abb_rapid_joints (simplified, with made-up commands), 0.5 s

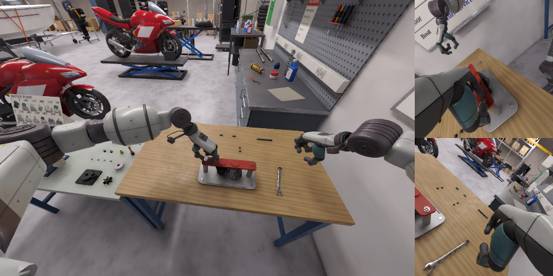R joints 74 81 -70 123 60 -52 34, 593 -364 179, 0 -1 -100, 96 26 0, 13, tips 24 34 133, 26 82 136, 8 54 93. L joints 83 48 -83 109 99 -58 -47, 571 69 113, 2 0 -100, 15 99 0, 6, tips 24 -39 134, 26 -77 135, 9 -54 93. Torso joints 531. Base. Camera 157 10 670, 71 9 -70, 12 -99 0
T_ROB_R: MoveAbsJ [74.3,80.6,-70.0,122.6,59.9,-51.8,34.2], v10, fine, tool0;
T_ROB_R: g_MoveTo 13.2;
T_ROB_R: Set_thumb [23.8,34.4,133.1];
T_ROB_R: Set_index [25.7,81.7,135.6];
T_ROB_R: Set_middle [8.5,54.2,92.9];
T_ROB_L: MoveAbsJ [83.1,48.3,-82.6,108.7,98.7,-57.5,-47.1], v10, fine, tool0;
T_ROB_L: g_MoveTo 6.0;
T_ROB_L: Set_thumb [24.1,-39.2,133.6];
T_ROB_L: Set_index [26.4,-76.7,135.1];
T_ROB_L: Set_middle [8.8,-54.4,92.6];
Set_torso [530.5];
Set_base [0.0,0.0,0.0];

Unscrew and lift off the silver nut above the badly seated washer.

T_ROB_R: MoveAbsJ [74.3,80.7,-69.9,122.8,59.8,-51.9,34.3], v10, fine, tool0;
T_ROB_R: g_MoveTo 13.6;
T_ROB_R: Set_thumb [24.1,34.1,133.4];
T_ROB_R: Set_index [26.2,82.4,135.4];
T_ROB_R: Set_middle [8.2,54.2,92.6];
T_ROB_L: MoveAbsJ [84.8,37.2,-82.0,96.3,110.2,-86.4,-90.1], v100, fine, tool0;
T_ROB_L: g_MoveTo 5.7;
T_ROB_L: Set_thumb [24.1,-38.8,133.5];
T_ROB_L: Set_index [26.1,-76.5,134.9];
T_ROB_L: Set_middle [8.8,-54.6,92.4];
Set_base [-0.1,-0.1,0.0];
